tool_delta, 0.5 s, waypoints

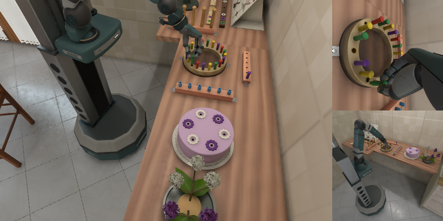R 117 580 739, 7 88 -47, 92 12 38, 7, tips 14 34 124, 21 56 125, 4 56 125. Base. Camera 1537, 0 80 60, 100 0 0

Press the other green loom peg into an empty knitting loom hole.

R500501502500505507493t501508498i499492497m500498499 B501500500
